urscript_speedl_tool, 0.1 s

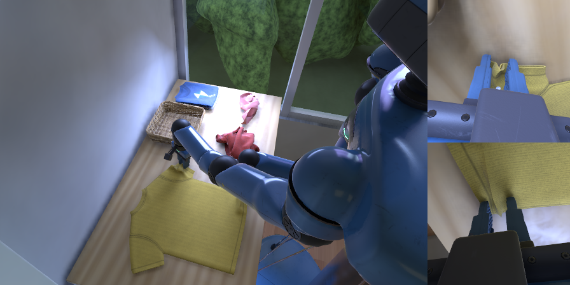R 147 1022 626, 0 100 0, -97 0 25, 22. L -103 1022 773, 0 100 0, 68 0 -73, 22. Base. Camera 1036, 2 75 66, 100 -3 0

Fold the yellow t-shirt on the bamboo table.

speedl(in_tool([-0.002, 0.001, -0.005, 0.00, 0.00, 0.00]), a=5) # right
rq_move(199) # right
speedl(in_tool([0.000, 0.000, 0.000, 0.00, 0.00, 0.00]), a=5) # left
rq_move(197) # left
set_base([0.000, 0.000, 0.00])
